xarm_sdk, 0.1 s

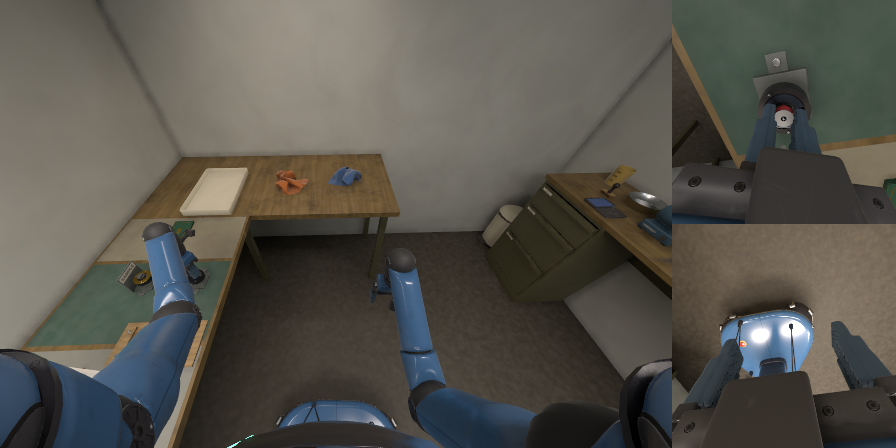R 462 -173 61, 0 0 -100, 0 -100 0, 94. L 553 548 62, 0 0 -100, 33 94 0, 19. Base. Camera 111 1 803, 69 1 -72, 1 -100 0
right.set_servo_cartesian([462.1, -173.1, 61.5, 180.0, 0.0, 0.0])
right.set_gripper_position(850)
left.set_servo_cartesian([553.5, 547.6, 61.9, -179.9, 0.1, 160.9])
left.set_gripper_position(171)
base.move(0.0, 0.0, 0.0)

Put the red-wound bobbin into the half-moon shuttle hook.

right.set_servo_cartesian([462.1, -173.2, 61.5, 180.0, 0.0, 0.0])
left.set_servo_cartesian([553.7, 547.7, 57.5, -180.0, 0.2, 160.9])
left.set_gripper_position(0)
